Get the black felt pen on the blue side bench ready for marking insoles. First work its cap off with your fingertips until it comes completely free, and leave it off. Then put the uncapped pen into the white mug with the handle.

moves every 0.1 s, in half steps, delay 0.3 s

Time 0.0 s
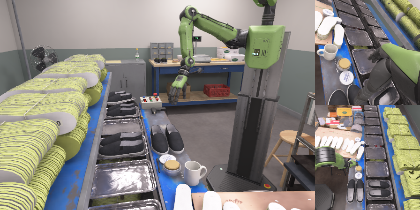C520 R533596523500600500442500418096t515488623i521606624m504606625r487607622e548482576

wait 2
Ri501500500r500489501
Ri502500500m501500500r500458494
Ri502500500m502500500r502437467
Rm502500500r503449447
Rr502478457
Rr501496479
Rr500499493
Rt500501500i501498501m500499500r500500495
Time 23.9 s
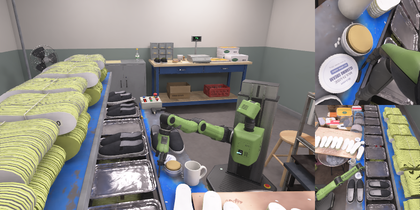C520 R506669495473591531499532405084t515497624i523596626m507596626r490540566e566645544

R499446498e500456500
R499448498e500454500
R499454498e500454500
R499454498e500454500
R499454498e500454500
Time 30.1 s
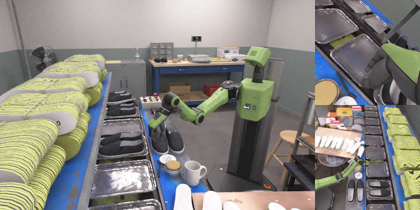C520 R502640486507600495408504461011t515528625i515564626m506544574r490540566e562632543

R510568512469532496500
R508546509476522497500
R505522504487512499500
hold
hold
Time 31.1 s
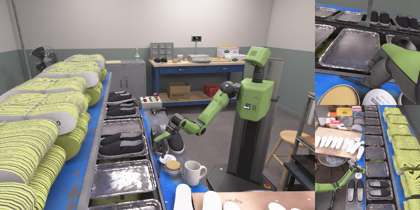C520 R505666487498590456400500503007t515531625i515562626m506544574r490540566e571658560

R500530500
R500520500
R501516502
R501508502498500501500
R500504500
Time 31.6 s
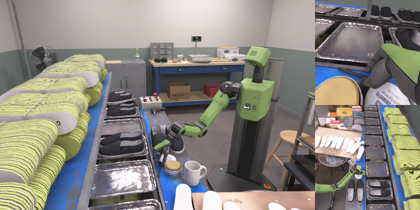C520 R505678487498589454400500504007t515531625i515562626m506544574r490540566e574662563

Rt499500500
hold
R500504500502500499500t499504500i500495500
R497504499509500492500t499505500i500494500
R497502499514500488500i501493500
R499502498511500491500t500505500i501493500
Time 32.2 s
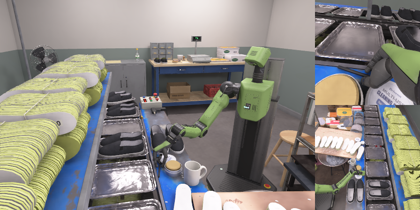C520 R505680487498588453400500504006t516532624i515562626m506544574r490540566e575663563

Rt500505500i501493499
Rt501503499i501495498
Rt501506497i501493497m500500497r500500498
Rr500500497
Rm500500497
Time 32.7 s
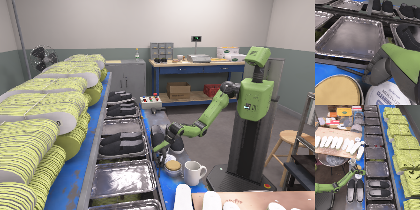C520 R505679487503591459400505504000t515536625i516555627m506544574r490540566e573660560

Rm500500497r500500497
R500498500
R502494499m500500497r500500497
R501488497t500505499i501495499m500500497r500501498
R502484496i501498499m500500498
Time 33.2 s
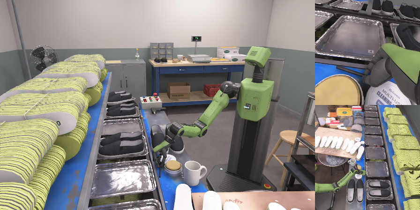C520 R505680487503591459400505504000t515536624i516554626m506544571r490540562e573660560

R502480496t500501500i500498499r500501500
R501476497t500502500i500497499m500500501
R499482498t500502501i500499501m500500507r500499507
hold
Rt500504500r500499505
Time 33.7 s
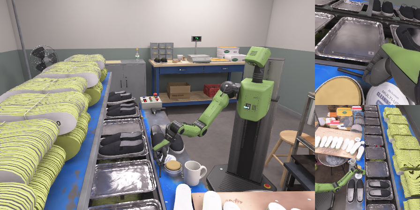C520 R505677486504591459400506504000t515539623i517552625m506544567r490541560e573659559

Rt500504499i501495499r500500501
R494488506510494501500t500506498i501493498m500500498r500500497
R487472516523484502500t500505498m500500497
R491470523534472504500m500500497r500500497
R505478526541458504500m500500497r500501497
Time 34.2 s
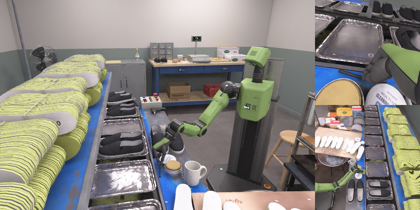C520 R505674486504591459400506504000t515540625i517552626m506544574r490540566e572658558

R519484521544450505500
R527486516543446503500i501496498m500500498
R530486513542444501500
R530488516540442500500t500504499i500497499
R530488516538442499500t500503499i500501500m500500502r500500501
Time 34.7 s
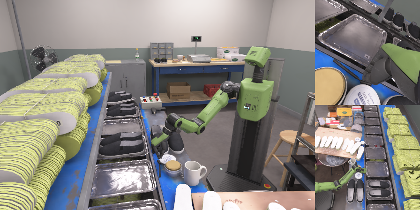C520 R505669493508599490403505476000t515540624i517551625m506544569r490541561e568652554

R530488516537442497500m500500503r500499502
R527490516531448496500m500500503r500499503
R520492513524460496500m500500502
R513496508515476497500m500500502r500500502
R505498504506490498500
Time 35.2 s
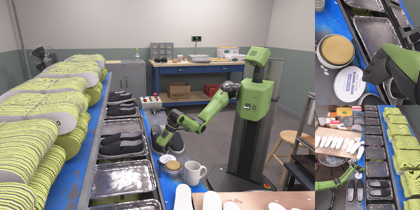C520 R513665498502596529428522434000t515538625i517550625m506544570r490541562e568649550

hold
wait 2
Ri500502500
Rt500497501i499511503
Rt500482502i498524504
Rt499463501i498544501m500500501r500500501
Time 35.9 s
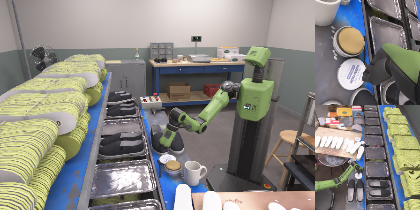C520 R516664501496591540442531424000t515538625i518550625m506544573r490540565e569648549

Rt501456498i499542498
Rt501466496
Rt501481496i500518495
hold
hold
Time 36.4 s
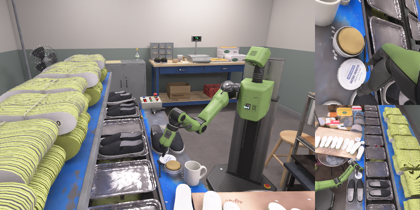C520 R516664501497591540442531424055t515499626i516593627m506544574r490540566e569648549

Rt500499500i500504499
Rt500501500
Rt500501500
hold
R502512499500498500500
R504534495501494502500
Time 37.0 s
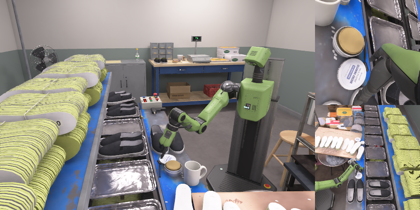C520 R516664501497591540442531424073t515487623i516604624m506544574r490540566e569648549

R504546495501492502500
R503544498
R501534502
R498522501
R495512503501500502500
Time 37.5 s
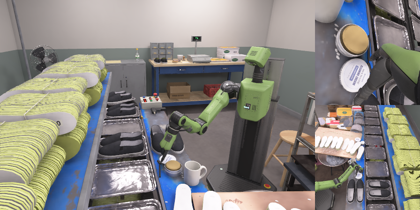C520 R516670500495591541445531423072t515488623i516605624m506544574r490540566e570651550

R492506503
R490502499
R488500493500500500500
R487500487
R484500487499500498500
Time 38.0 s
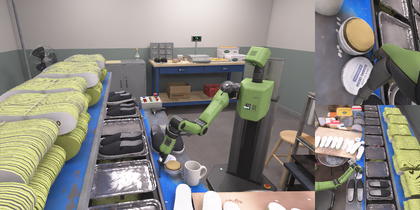C520 R515676501494591541445531423072t515488623i516605624m506544574r490540566e571653551

R484500487i500501500
R486500485499500498500
R491500479498500497500
R497500473498502497500
R502500470495502496500
